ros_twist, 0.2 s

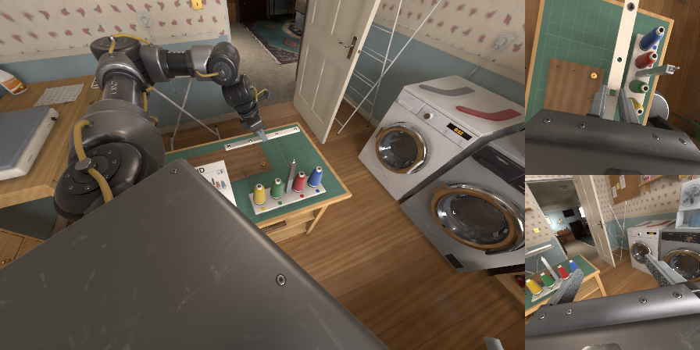R 371 -360 1104, 88 47 -7, 47 -88 0, 110. L 489 405 1083, 33 -17 -93, -45 -89 0, 22. Base. Head 43 54. Camera 104 50 1547, 43 40 -81, 68 -73 0

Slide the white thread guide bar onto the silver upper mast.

right_twist: {linear: {x: 0.000, y: 0.000, z: 0.000}, angular: {x: 0.00, y: 0.00, z: 0.00}}
right_gripper: {position: 0.110}
left_twist: {linear: {x: 0.044, y: -0.221, z: 0.006}, angular: {x: 0.00, y: 0.00, z: -0.02}}
left_gripper: {position: 0.010}
cmd_vel: {linear: {x: 0.000, y: 0.000}, angular: {z: 0.00}}
head: {pan: 0.00, tilt: 0.00}
